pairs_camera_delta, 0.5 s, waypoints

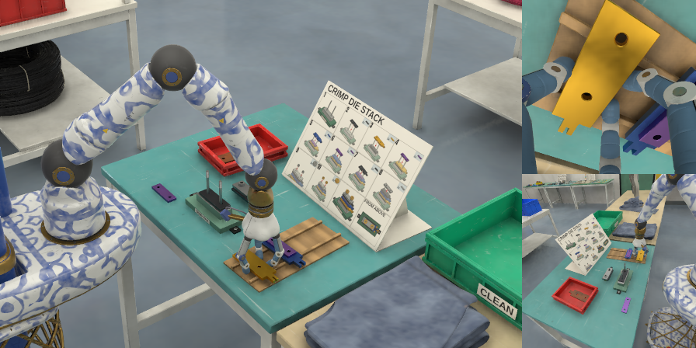R -2 212 1972, -1 84 54, 77 -34 54, 40, tips 0 -42 149, 17 12 147, -17 12 148. Base. Camera 1279, 1 -84 -55

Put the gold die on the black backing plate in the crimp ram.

position x=+0 y=-10 z=-6 rotation rx=+0.2 ry=+0.1 rz=-0.1 grip=-15 thumb thumb_x=+0 thumb_y=+17 thumb_z=-3 index index_x=-5 index_y=-15 index_z=-6 middle middle_x=+5 middle_y=-16 middle_z=-6 | base forward=+0 left=+0 turn_left=+0.0
